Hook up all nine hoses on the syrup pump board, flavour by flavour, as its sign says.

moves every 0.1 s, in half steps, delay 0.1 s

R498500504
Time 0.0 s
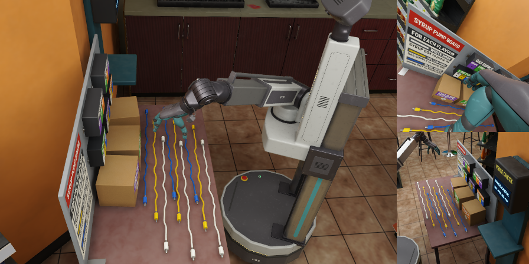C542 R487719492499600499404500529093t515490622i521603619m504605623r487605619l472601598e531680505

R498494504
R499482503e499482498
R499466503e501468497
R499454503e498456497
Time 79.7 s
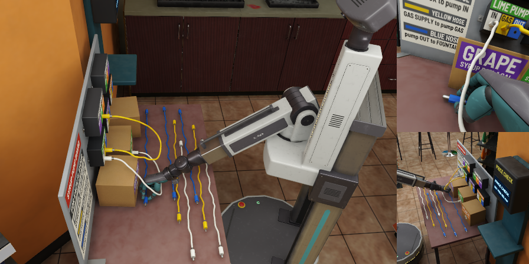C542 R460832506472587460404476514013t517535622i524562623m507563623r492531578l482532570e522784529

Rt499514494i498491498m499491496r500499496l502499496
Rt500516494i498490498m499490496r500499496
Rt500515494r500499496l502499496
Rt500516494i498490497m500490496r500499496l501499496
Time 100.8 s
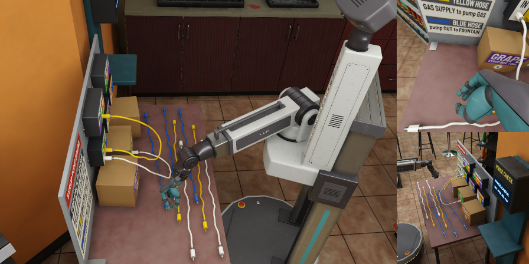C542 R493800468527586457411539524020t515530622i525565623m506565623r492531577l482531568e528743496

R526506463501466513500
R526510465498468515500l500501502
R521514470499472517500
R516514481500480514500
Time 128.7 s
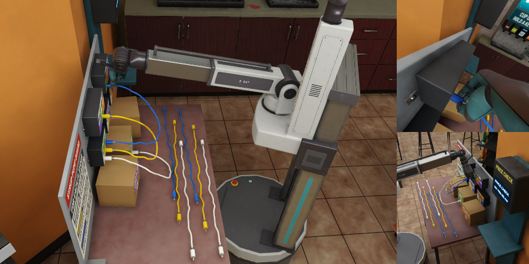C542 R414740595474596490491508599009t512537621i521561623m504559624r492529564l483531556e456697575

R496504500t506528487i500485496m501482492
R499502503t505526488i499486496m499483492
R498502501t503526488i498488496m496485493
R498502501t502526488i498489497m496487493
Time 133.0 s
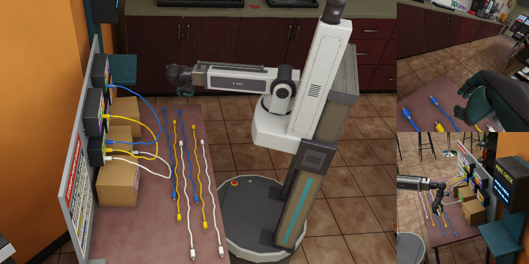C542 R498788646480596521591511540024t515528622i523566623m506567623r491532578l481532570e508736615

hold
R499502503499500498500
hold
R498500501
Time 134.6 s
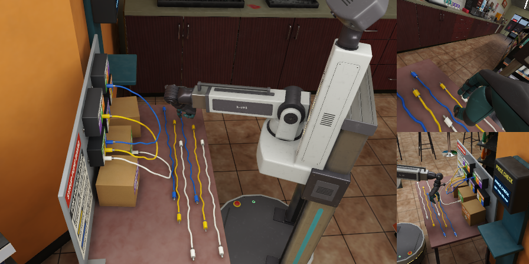C542 R499789600481596521591510540024t515528622i523566623m506567623r491532578l481532570e509736572

B489532500
B492523500
B496513500
B499505500
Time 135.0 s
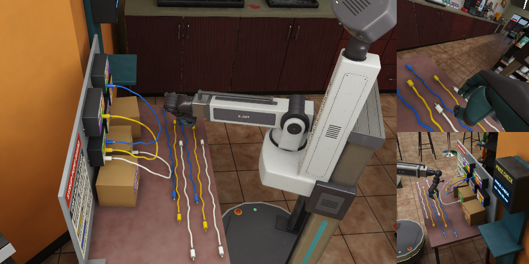C542 R500789587481596521591510540024t515528622i523566623m506567623r491532578l481532570e509736557

hold
hold
hold
R508512505501506497500
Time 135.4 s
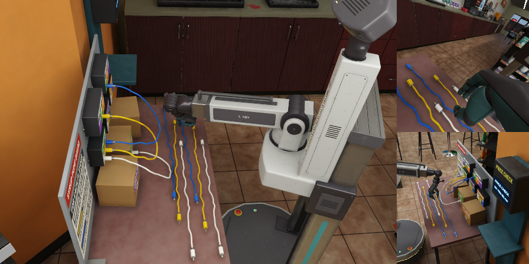C542 R499789587481596521591510540024t515528622i523566623m506567623r491532578l481532570e509736556

R516528511503512493500
R527550516504520491500
R533572519503526486500
R526588515506528482500
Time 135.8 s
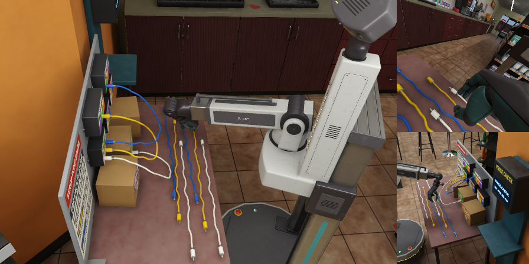C542 R505800590491596525596503526024t515528622i523566623m506567623r491532578l481532570e508747560

R507596503507526481500
R472584485507516484500
R444564471505506490500
R449546478503500493500
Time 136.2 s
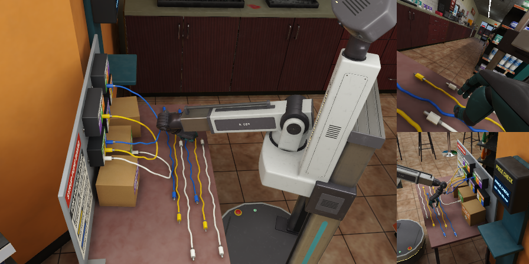C542 R501818587505595531599490513024t515528622i523566623m506567623r491532578l481532570e495766559

R469532491
R486516500
hold
hold
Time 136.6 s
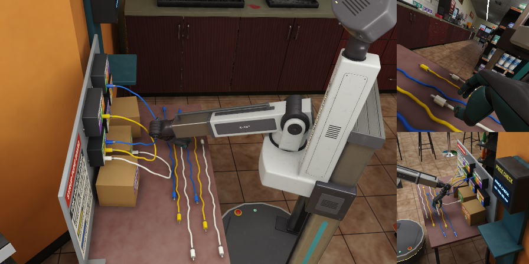C542 R497822586506595531598489514024t515528622i523566623m506567623r491532578l481532570e490770558

hold
R496502512
R494506525499502498500
R492512533499504498500
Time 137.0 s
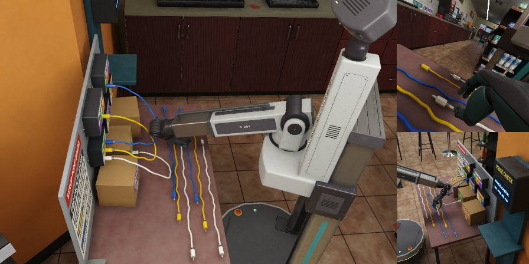C542 R497822589507595531598489513024t515528622i523566623m506567623r491532578l481532570e489771560

R492518536
R495522529500502500500
R496526517
R498526508
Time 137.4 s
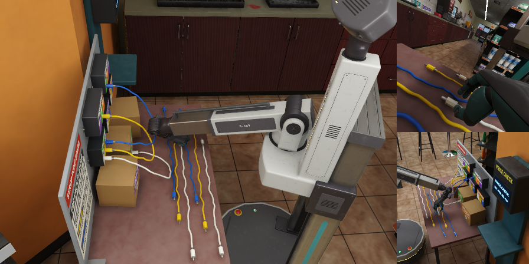C542 R495827594508595530599488511024t515528622i523566623m506567623r491532578l481532570e487775566

R499526503
R500522500
R500518500
R500512500
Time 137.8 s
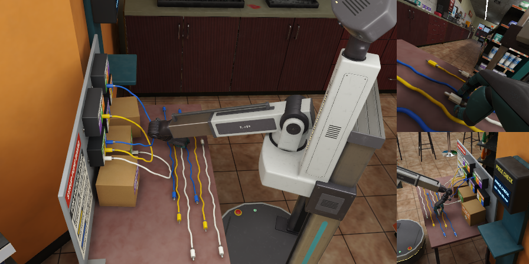C542 R495832594508595531599488511024t515528622i523566623m506567623r491532578l481532570e487779566

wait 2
R499502503t500501500i500499500m500498500
Rt500504500i500496500m500495500
hold
Rt499504500i500495499m500495500
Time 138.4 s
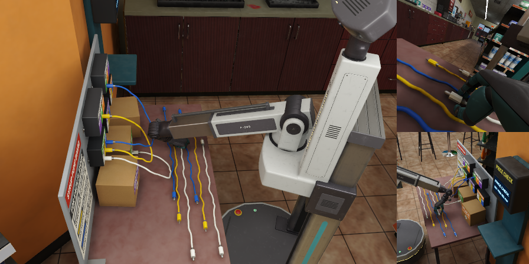C542 R495832595508595530599489511019t516530622i523565623m507564623r491532578l481532570e487780566

Rt499503500i500495499m500495500
Rt499503500m500495500
Rt499499500i500502500m500495500
Rt499500500m500499500
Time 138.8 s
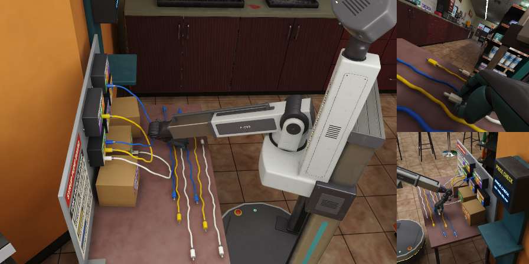C542 R495832595507595530599489511013t516532622i524561623m507560623r491532578l481532570e487780566

Rt500507498i499499500m499497498r500499498l501500499
Rt501514495i499494499m499493496r500499496l501499496
Rt502519493i499491498m499491495l502499496
Rt501511496i500495499m500493497r500499496l502499496
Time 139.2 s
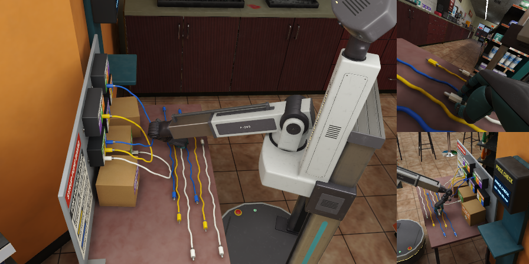C542 R495832595507595530599489511012t516534622i523562623m506559623r491531577l482532569e487780566

Rt501511496r500499496l502500496
Ri499495499r500499496l501500496
Rr500499496l501499496
R498498501t500512496r500499496l501500496
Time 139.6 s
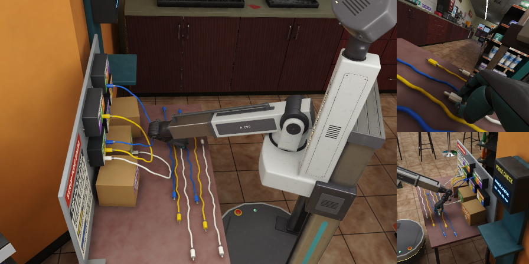C542 R495832595508595530599488511011t516534621i524562623m507559623r491530572l483531563e487780566

R499486503501500502500i499494499m499492497r500499496l501500496
R500468504501500506500r500499496
R500442507496496512500r500500496l500500497
R498420508492492517500t501513496r500500496
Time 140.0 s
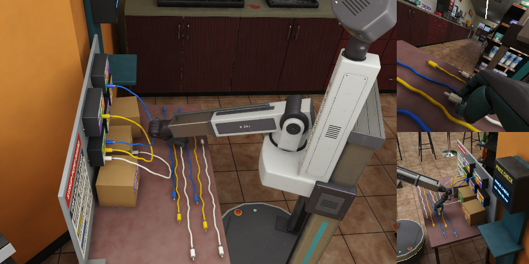C542 R495827595504595531599492512011t516534622i523561623m506558623r491529568l484531558e489772566

R498410508487486520500
R497412507483482522500t501514496i499494499m500492497r500500496
R496412505482478523500t501516494i499493498m500491496
R493414504484476524500t502518493i499492498m499490496
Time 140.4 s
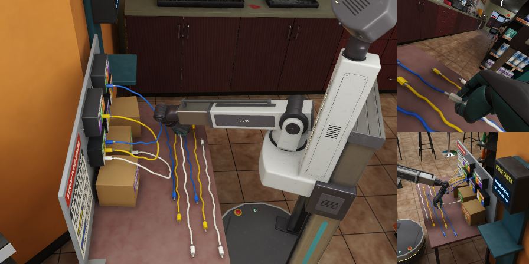C542 R494808596486597519597509523011t516534622i523561623m506558623r492529565l483531556e499749569

R491414501489476524500t502519492i499491497m499489495
R487416498490476522500
R483416496490472522500i499491498
R482420494492472521500
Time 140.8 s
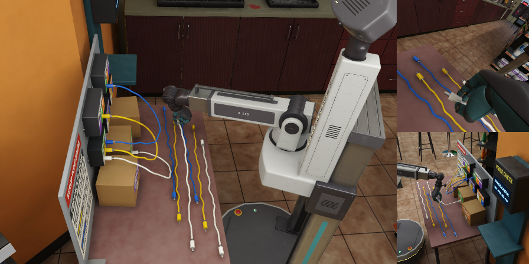C542 R491788595467594506587529539010t516535622i523561622m507558623r492529564l483531556e509730569

R481422493494472520500
R478422490497470521500
R471426487498468520500
R466432483499468517500
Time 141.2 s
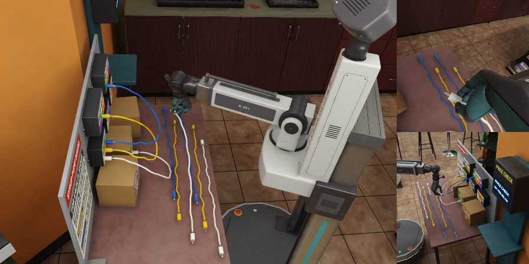C542 R487773593454589495573542554010t516535622i524561623m507558623r492529564l483531556e515719568

R460436480498468515500
R453442477500468514500
R446452474500466512500
R439462470499464510500
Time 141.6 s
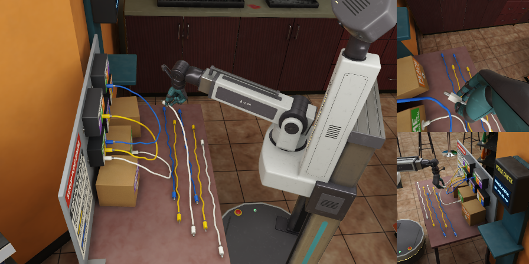C542 R479758588447583482553549569010t516535622i524561623m507558623r492529564l483531556e516708566

R432478470497464507500
R427494470498464504500
R425510471496464500500
R424526472496464498500
